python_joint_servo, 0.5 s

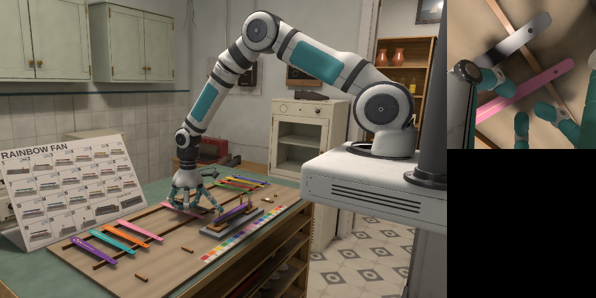R joints -5 54 92 0 34 -87, 627 46 39, 0 0 -100, -3 100 0, 30, tips 0 -23 133, 113 -37 129, 14 18 132, -13 19 132, -111 -36 131. Torso joints 820. Base. Camera -70 803 480, 58 -79 -21, -81 -59 2
arm.servo_j([-0.081, 0.936, 1.608, -0.004, 0.595, -1.512])
arm.gripper.move(0.030)
arm.move_thumb(0.000, -0.023, 0.133)
arm.move_index(0.113, -0.037, 0.129)
arm.move_middle(0.014, 0.018, 0.132)
arm.move_ring(-0.013, 0.019, 0.132)
arm.move_little(-0.111, -0.036, 0.131)
torso.move(0.820)
base.move(0.000, 0.000, 0.000)

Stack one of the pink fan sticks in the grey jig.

arm.servo_j([-0.081, 0.974, 1.595, -0.004, 0.571, -1.511])
arm.gripper.move(0.013)
arm.move_thumb(0.000, -0.015, 0.133)
arm.move_middle(0.009, 0.012, 0.133)
arm.move_ring(-0.008, 0.012, 0.133)
arm.move_little(-0.112, -0.037, 0.129)
